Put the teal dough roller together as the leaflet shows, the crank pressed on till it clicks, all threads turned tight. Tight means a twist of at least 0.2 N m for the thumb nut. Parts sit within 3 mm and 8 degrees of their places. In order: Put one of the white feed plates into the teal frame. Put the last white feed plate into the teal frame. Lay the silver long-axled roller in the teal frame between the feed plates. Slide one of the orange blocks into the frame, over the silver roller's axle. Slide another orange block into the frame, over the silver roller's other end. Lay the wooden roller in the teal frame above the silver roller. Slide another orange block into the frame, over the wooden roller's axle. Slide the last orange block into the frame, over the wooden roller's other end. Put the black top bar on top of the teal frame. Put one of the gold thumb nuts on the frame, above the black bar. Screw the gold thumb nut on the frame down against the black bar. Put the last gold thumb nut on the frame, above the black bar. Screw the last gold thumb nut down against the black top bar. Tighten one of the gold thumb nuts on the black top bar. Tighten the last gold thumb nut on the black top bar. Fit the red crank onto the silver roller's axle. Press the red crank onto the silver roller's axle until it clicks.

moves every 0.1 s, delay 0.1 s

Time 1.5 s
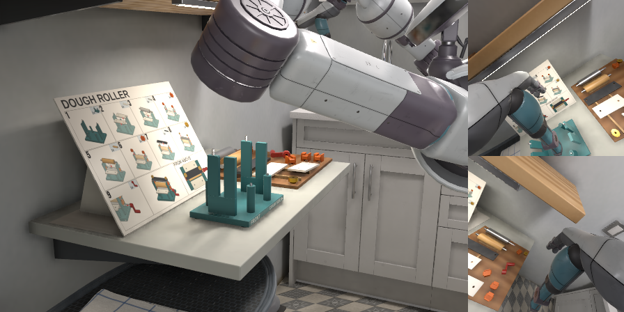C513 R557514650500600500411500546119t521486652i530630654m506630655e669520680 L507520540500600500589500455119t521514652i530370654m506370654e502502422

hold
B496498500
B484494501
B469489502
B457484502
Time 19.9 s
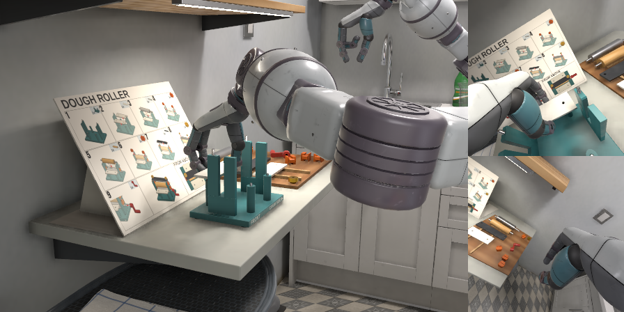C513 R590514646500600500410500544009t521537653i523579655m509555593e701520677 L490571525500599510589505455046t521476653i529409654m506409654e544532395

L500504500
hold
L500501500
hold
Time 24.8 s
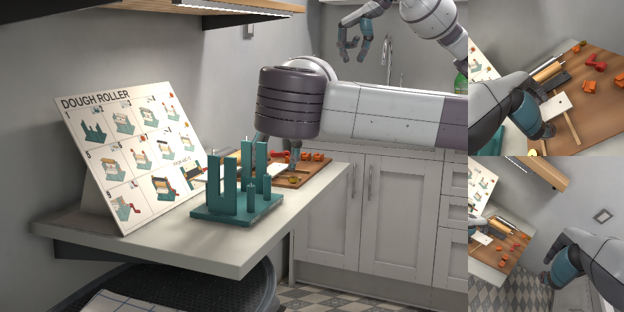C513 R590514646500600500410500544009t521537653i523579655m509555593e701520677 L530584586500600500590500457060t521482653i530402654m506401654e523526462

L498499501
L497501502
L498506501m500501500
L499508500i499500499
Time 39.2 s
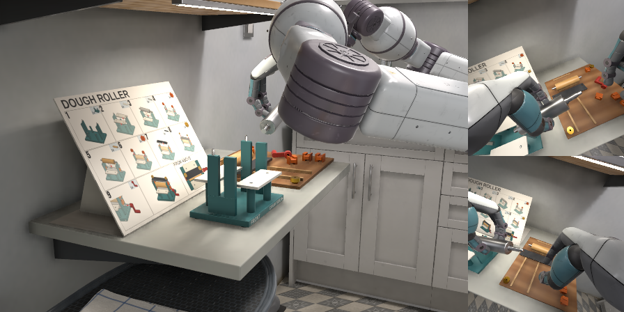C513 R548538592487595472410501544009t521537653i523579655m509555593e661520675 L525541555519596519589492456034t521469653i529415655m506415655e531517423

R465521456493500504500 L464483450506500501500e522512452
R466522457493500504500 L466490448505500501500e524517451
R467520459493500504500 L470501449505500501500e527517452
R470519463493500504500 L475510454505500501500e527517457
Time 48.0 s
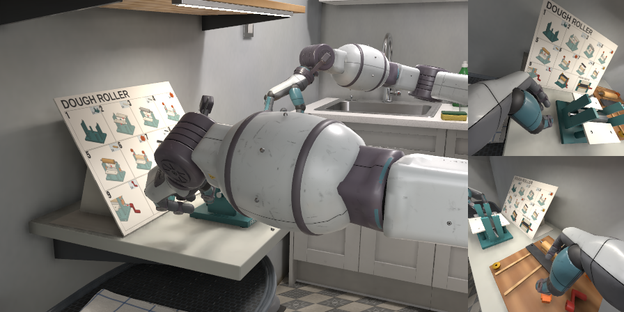C513 R535564612503592461401498488036t521517653i522594655m509554592e662538677 L481575477543556571590474465022t522463653i530421654m506420654e576540364

R513523526502490499500t500502500 L496514491503498497500
R508522509502493499500t500503500 L498510494502499498500
R504517500 L498505496501499499500
R501512497
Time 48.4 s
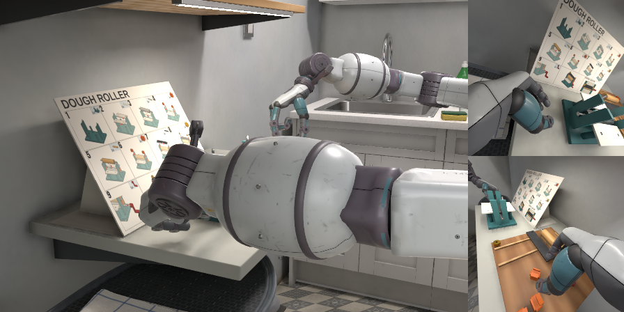C513 R541573622509593465403499474035t521520653i522595654m509554592e668543678 L480581473544551574590472466024t522464653i530420655m506420655e577541363

R501506498
hold
R500500500
hold
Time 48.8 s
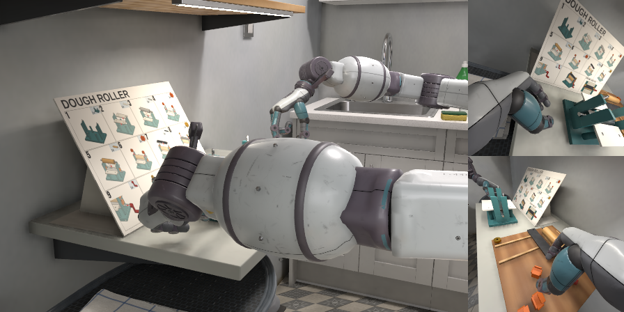C513 R541575621509593465403499474034t521520653i522595654m509554592e669544678 L480581473543551574590472467024t522464653i530420655m506420655e577541363

hold
hold
R499510497500499500500t500503500i500497500
R498520494500498499500t500507500i500494500
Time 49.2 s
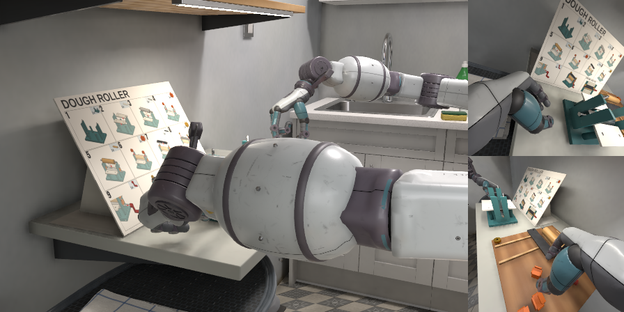C513 R541575621509593465403499474034t521521653i522595654m509554592e669544678 L480581473543551574590472467024t522464653i530420655m506420655e577541363

R498521494t500510500i501491500
R500516495t500511500i501489500e501503500
R502511495t500511500i501489501m500500501e501500500
R502507497t500510500i501490501
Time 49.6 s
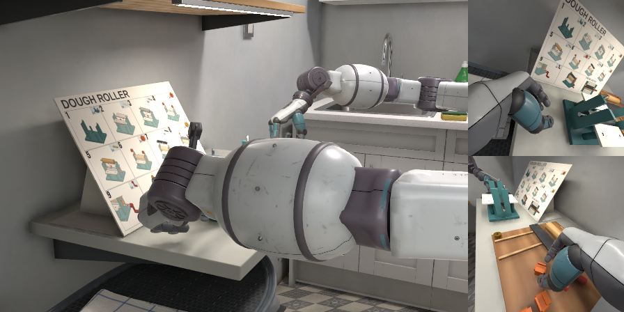C513 R540584619511593465404500472018t521531653i523585655m509554592e667547678 L479581473543551574590472467024t522464653i530420655m506420655e577541363

R501505499t501505499i501495499m500500499
Rt501513496i502486495m500500496 L500501500
Rt502520493i504480492
Rt501521493i503480493m500500496
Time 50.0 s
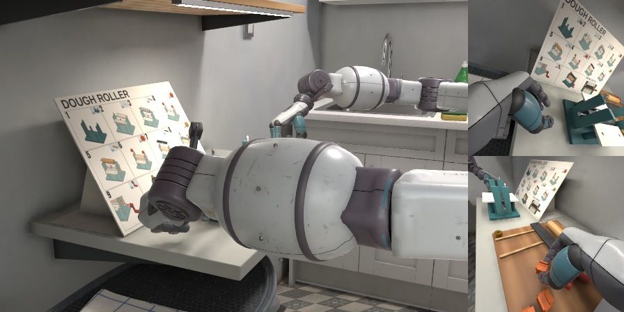C513 R541585618510593465404500472009t522537653i523578654m509554590e668547678 L480581473543551574590472467024t522464653i530420655m506420655e577541363

Rt501521493i503480493m500500496
Rt502521493m500500496
R500498500m500500496
R500488499i503479493m500500496
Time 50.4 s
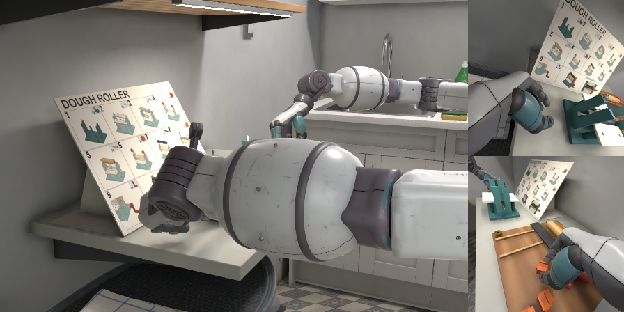C513 R541585618510593465404500472008t521538652i523578654m509554586e668547678 L480581473543551574590472467024t522464653i530420655m506420655e578541363

R499476498501499501500
R497465491506496502500m500500496
R494459481512493504500e481477497
R490459466518490507500e471471494
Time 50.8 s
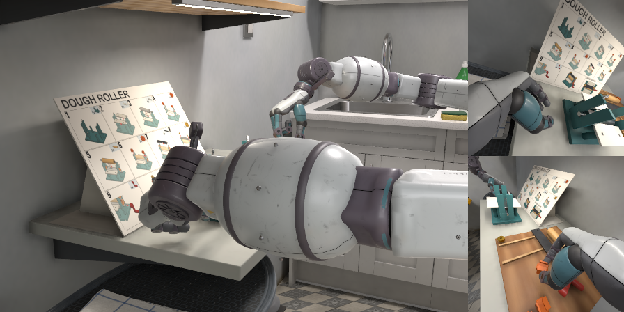C513 R540574616509595471405500469008t521538652i523578654m509554581e666544677 L480581473543551574590472467024t522464653i530420655m506420655e577541363

R487465455522488509500t503521494m500501498e462471490
R486469450524486511500e458473487
R486471450524486513500e460472485
R487472450523486514500e462471483
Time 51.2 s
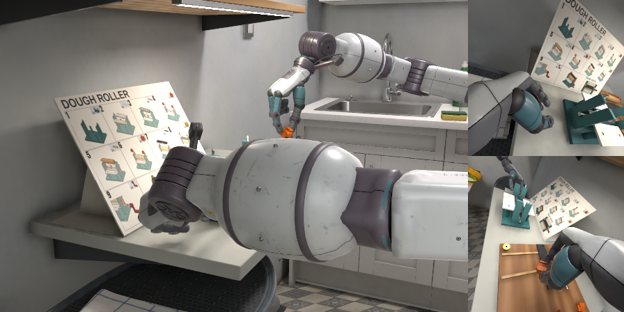C513 R534559598497600504413499451008t521538653i523578654m509555579e651532673 L480581473544551574590472467024t522464653i530420655m506420655e578541363

R488472450522486515500e463472481
R489475449521487516500e466475481
R489478449519487518500e468477479
R488482448518486519500e468480477
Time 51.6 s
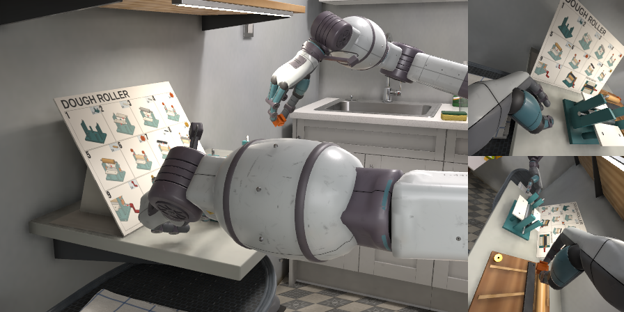C513 R527547577470590533425499434008t521538653i523578654m509555579e634520665 L480581473544551574590472467024t522464653i530420655m506420655e577542363

R488487447518486519500e467486477
R487494447517486520500e466492475
R486499447516486522500e468498477
R486507451514487521500e469508479
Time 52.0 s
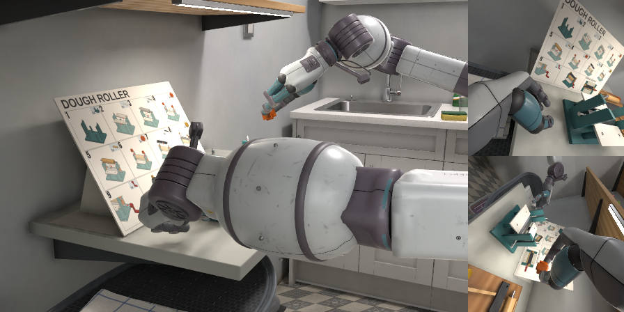C513 R520541555439565545440499420008t521538653i523578654m509555579e620513655 L480581473544551574590472467024t522464653i530420655m506420655e577541363

R487513457511488520500e471517481
R491518471508491515500
R495520485505494510500
R498517494502496506500
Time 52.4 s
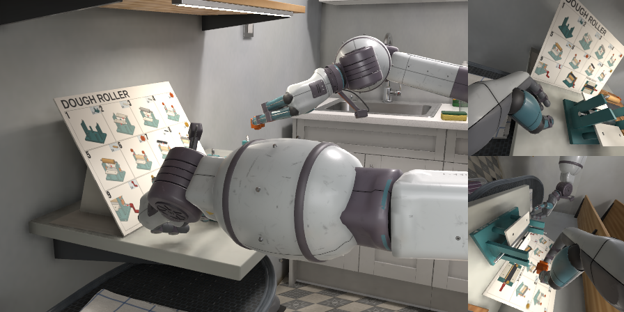C513 R515545538419540542453499412008t521538653i523578654m509555579e608518646 L479581473544551574590472467024t522464653i530420655m506420655e577541363

R500513499
R500507501
hold
hold
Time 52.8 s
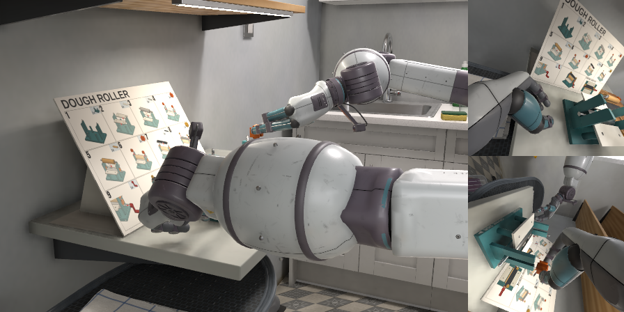C513 R514550537416537541456498410008t521538653i523578654m509555579e607524647 L480581473543551574590472467024t522464653i530420655m506420655e577541363

hold
R499502500500502501500
R499504499500503502500t504521493i503480493
R499509499
R499513500500501500500e498507500
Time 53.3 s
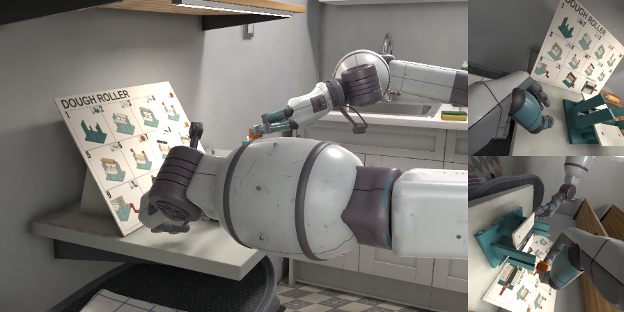C513 R514550537417536542454497411008t521538653i523578654m509555579e606525646 L480581473543551574590472467024t522464653i530420655m506420655e578541363

R500518501e498508499
R500522500
R500526500
R500528500
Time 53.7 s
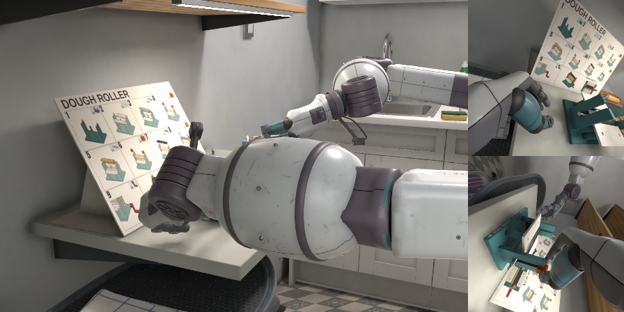C513 R514558537417536543453497412008t522538653i523578654m509555579e605529645 L480581473543551574590472467024t522464653i530420655m506420655e577541363

R500524501502500499500e498512499
R500518501503500499500e498504498
R500511500
R500508500
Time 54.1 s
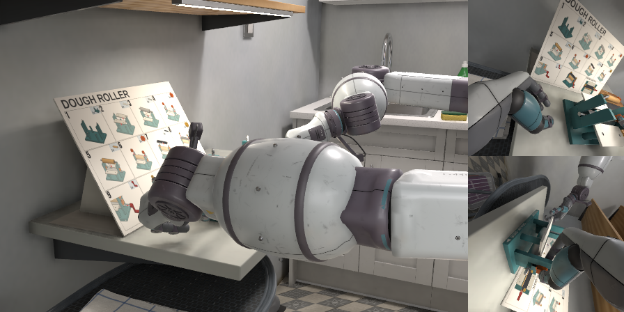C513 R514568537417535544453499412008t522539652i523578654m509555579e604536645 L480581473543551574590472467024t522464653i530420655m506420655e578541363

hold
R500501500
hold
hold
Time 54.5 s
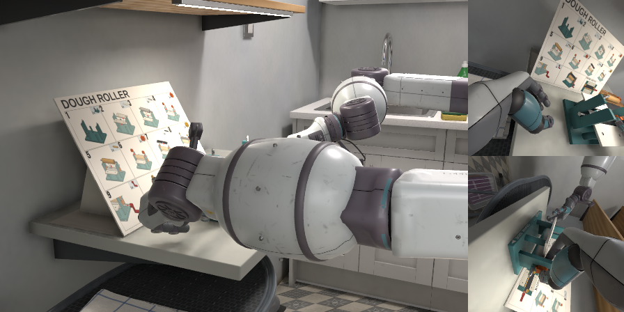C513 R514570537417535544453500412008t522539653i523578654m509555579e604537645 L480581473543551574590472467024t522464653i530420655m506420655e577541363

R501500500t501511497i501489497
Rt500501500i500499500
Rt500499500i500501500
hold
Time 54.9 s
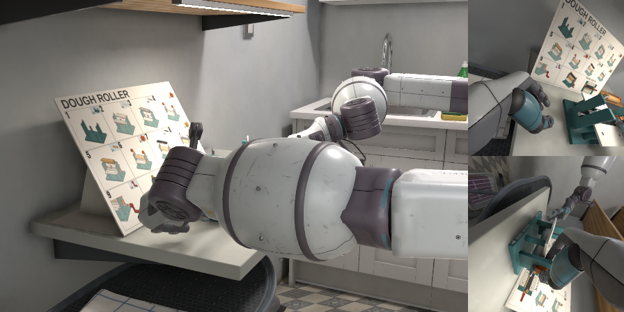C513 R514570537418535544453500412009t522538653i523579655m509555579e604537645 L480581473543551574590472467024t522464653i530420655m506420655e577541363

Rt500499500i500500499
Ri500501500
Rt500495500i499504500m500500501
Rt500491500i499508500m500499507
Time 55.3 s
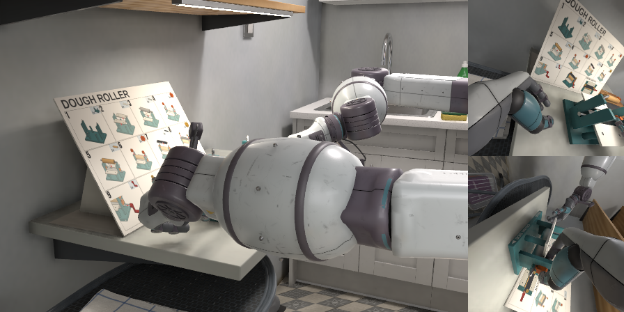C513 R514570537418535544453500412012t522536653i523581654m509555579e604537645 L480581473543551574590472467024t522464653i530420655m506420655e577541363

Rt500492500
Ri500504500m500500507
R502499499m500500507
R510495495t500498500i500502500m500500507
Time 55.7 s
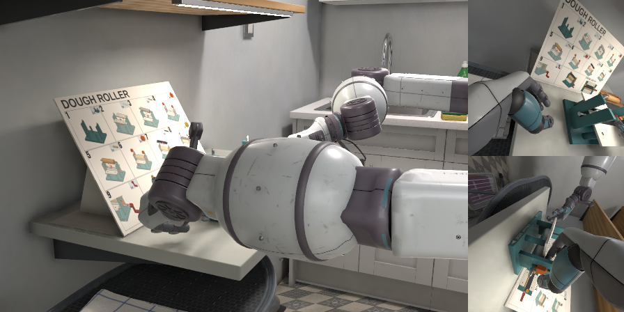C513 R514570537418535544453500412023t522528653i522589654m509554586e604537645 L480581473543551574590472467024t522464653i530420655m506420655e577541363

R520491492500500499500
R531485495499501497500e502486502
R537482505497502494500e511480509
R531482528493503488500e532480527
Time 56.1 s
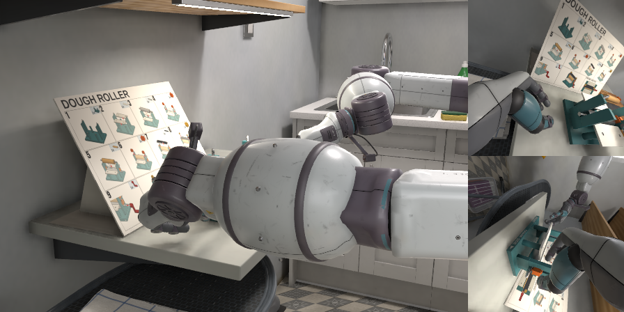C513 R522566535418537544453500412026t522527653i522590654m509554592e604534645 L479581473543551574590472467024t522464653i530420655m506420655e577541363

R520485550490504483500e552480541
R510489562489504481500e561482542
R502491565488504481500e561486536
R493495564488505481500
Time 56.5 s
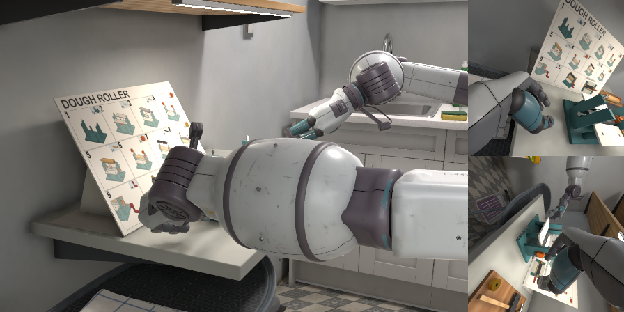C513 R533561553431559542449500414026t522526653i522591654m509554592e623526659 L480581473543551574590472467024t522464653i530420655m506420655e578541363

R485497563487505481500
R478500563487504481500
R474502562487504481500
R472503560487505482500
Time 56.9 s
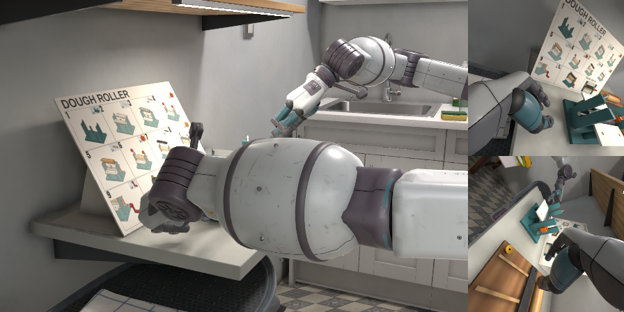C513 R528561580453582532443500418026t522526653i522591654m509554592e641525669 L480581473543551574590472467024t522464653i530420655m506420655e578541363

R471504559487505482500e496505499
R471505560487504483500e491506497
R472505560487504483500
R474506561486505483500
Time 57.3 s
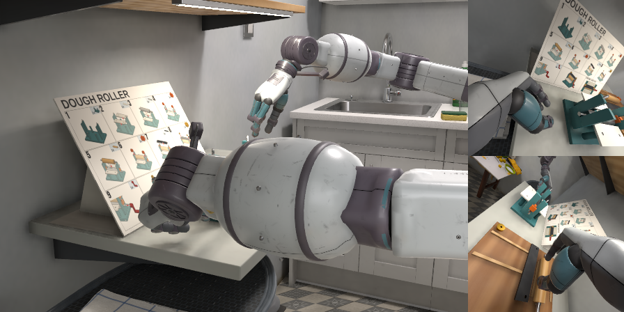C513 R517563606479596516438500421026t522526653i522591654m509554592e641528669 L480581473543551574590472467024t522464653i530420655m506420655e578541363

R477505561486505484500
R481507558488504485500e473505486
R484506555489504486500e468501482
R488506550490504487500e466503480
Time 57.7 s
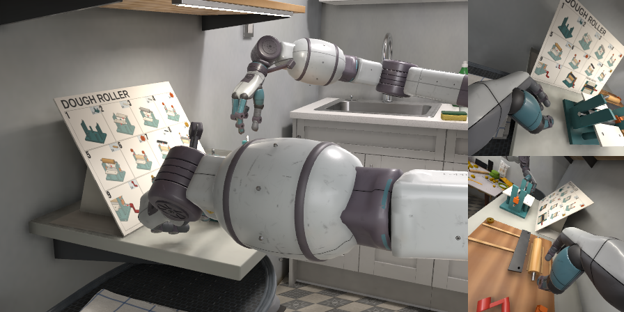C513 R508566631504600495434499425026t522526653i522591654m509554592e630532664 L480581473543551574590472467024t522464653i530420655m506420655e578542363

R491508544491503489500e467503478
R493511540492503490500e465501476
R496513529494503492500
R501518517496502493500
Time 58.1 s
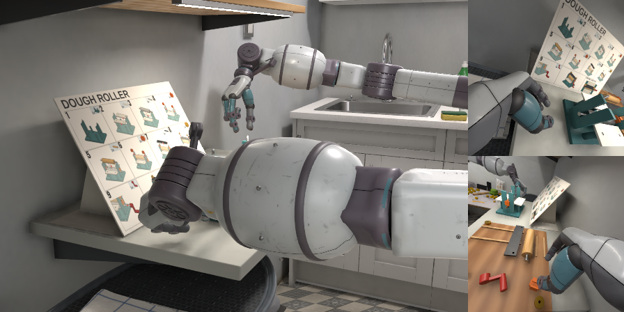C513 R505569650520595478430498428026t522526653i522591654m509554592e615534655 L480581473543551574590472467024t522464653i530420655m506420655e578541363

R503515507
R503512501500500498500
hold
R500502499
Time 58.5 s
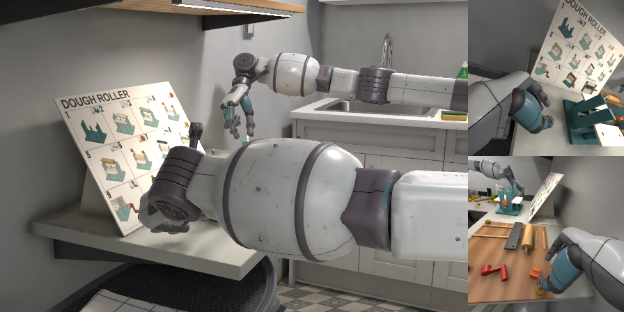C513 R506575654526593473429499430026t522526653i522591654m509554592e610537651 L480581473543551574590472467024t522464653i530420655m506420655e578542363

hold
R500500500
hold
hold
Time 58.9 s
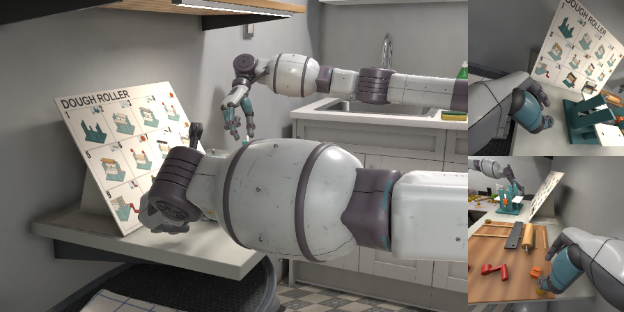C513 R506576654526593474429500430026t522526653i522591654m509554592e611537651 L480581473543551574590472467024t522464653i530420655m506420655e578542363

R502509497501497500500t500503500i500498500
R504518495501495500500t500506500i500495500
R504520495t500509500i501492500
R504515496500499500500t500510500i501490500
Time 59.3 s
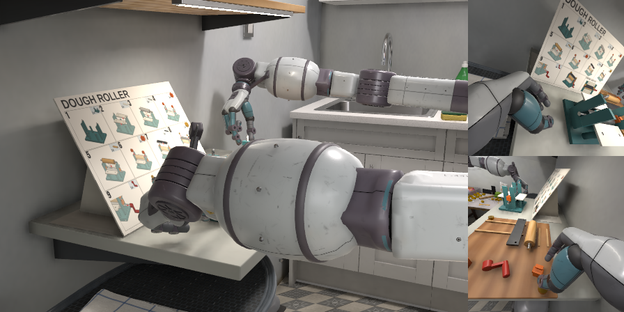C513 R507581653527593476432501427021t522530653i522588654m509554592e611539652 L480581473543551574590472467024t522464653i530420655m506420655e578542363

R504511497t500502500i501496500
R503507498t500504499i501495499m500500499
R501505499t500511497i501488497m500500496
Rt501514496i502486496
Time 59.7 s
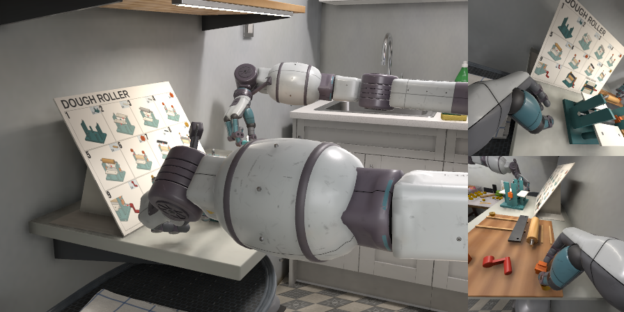C513 R509585652527593476432501426009t522537652i524579654m509554591e614542654 L480581473543551574590472467024t522464653i530420655m506420655e578542363

Rt500507499i501494499m500500496
R500501500t500509498i501492498m500500496
Rt500507499i500494499m500500496
Rt500509498i501491498m500500496
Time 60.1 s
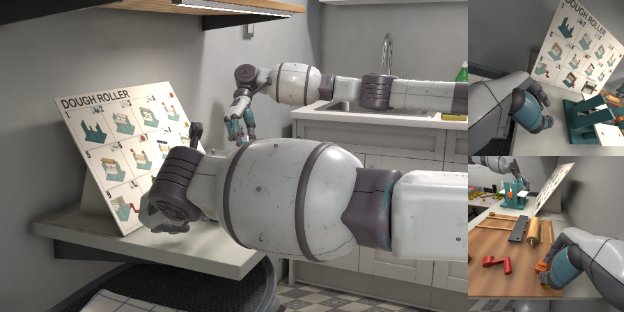C513 R509585652527593476432501426009t522538652i524579654m509555586e614542654 L480581473543551574590472467024t522464653i530420655m506420655e578542363

R500499500t501513496i502488496m500500496
R500489499t501515495i502486495m500500496
R500477496t501513496i502487496m500500496e502487500
R502468483503499503500t501506499i501494499e513482509
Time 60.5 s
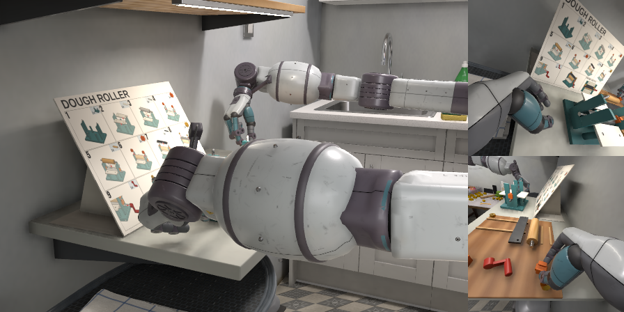C513 R508582651527593476432501426008t522539652i523579654m509555581e614542654 L479581473544551574590472467024t522464653i530420655m506420655e578542363

R504467468506498507500m500501498e524483518
R506475454508498510500t501507498i501492498
R506482445509498511500t501511497i501489497
R507487439510497512500t501514496i502486496e525492514
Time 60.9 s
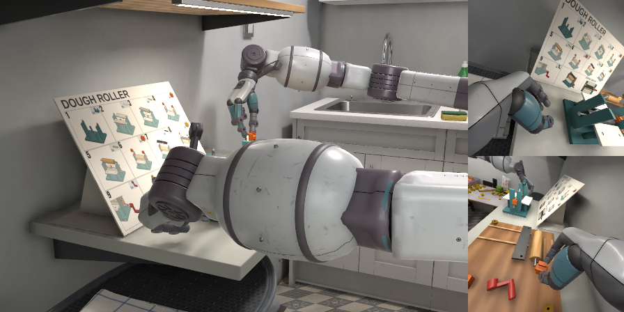C513 R510570637517598486434501425009t522538652i523579654m509556579e622535660 L480581473543551574590472467024t522464653i530420655m506420655e578542363

R507489436510497514500t502516495i503484495e520490511
R508488435510497514500t502518494i503482494e514488507
R508489435510497514500t502519494i503481494e510488504
R508487435509496515500t502520494i503480494e502488500
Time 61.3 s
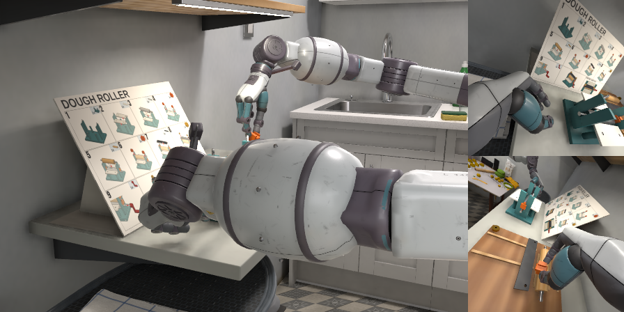C513 R512564607495600505438501422008t522539652i524579654m509556579e631529665 L480581473544551574590472467024t522464653i530420655m506420655e577541363

R509489435509496514500e499487498
R509488436510497514500e495482495
R509485436510497515500t503518495i503482494e490480491
R510485437509496515500t503520494i503480493e485479487
